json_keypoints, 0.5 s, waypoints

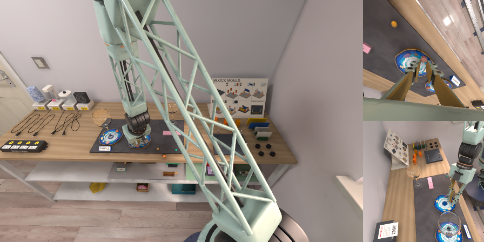R 727 143 49, 43 9 -90, -19 98 0, 21. Base. Camera 54 171 784, 66 -34 -67, -46 -89 0
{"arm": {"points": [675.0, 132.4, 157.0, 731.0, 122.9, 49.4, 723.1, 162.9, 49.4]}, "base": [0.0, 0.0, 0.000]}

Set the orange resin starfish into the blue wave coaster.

{"arm": {"points": [674.5, 132.1, 161.9, 731.9, 114.7, 54.3, 721.2, 169.5, 54.2]}, "base": [0.1, 0.3, 0.000]}
